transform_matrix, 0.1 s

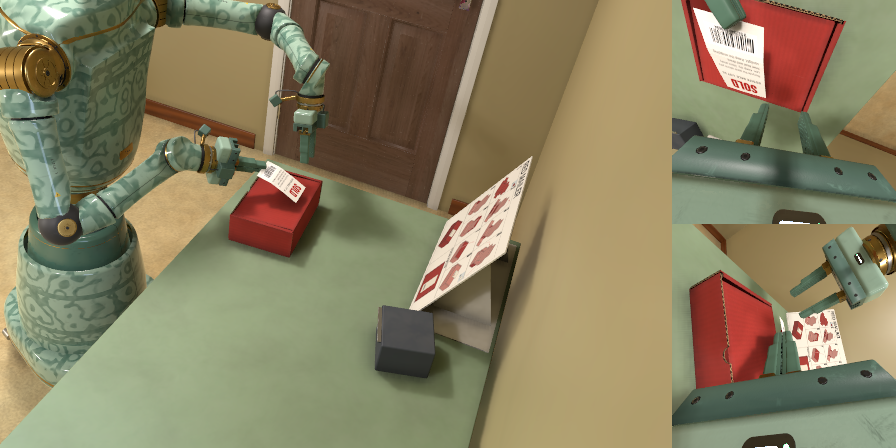R 490 47 905, 78 59 -22, 25 3 97, 0. L 580 131 921, 15 -19 -97, -2 98 -20, 42. Base. Camera 959 -1319 1830, -15 79 -59, 94 29 15
right matrix: -0.573 0.253 0.779 0.490 0.810 0.028 0.586 0.047 0.126 0.967 -0.221 0.905; gripper: 0.000
left matrix: -0.989 -0.017 0.147 0.580 -0.046 0.980 -0.194 0.131 -0.140 -0.198 -0.970 0.921; gripper: 0.042
base: 0.000 0.000 0.000

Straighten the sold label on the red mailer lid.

right matrix: -0.569 0.248 0.784 0.487 0.810 0.003 0.587 0.045 0.143 0.969 -0.202 0.891
left matrix: -0.998 -0.023 0.063 0.588 -0.032 0.988 -0.154 0.077 -0.058 -0.156 -0.986 0.916
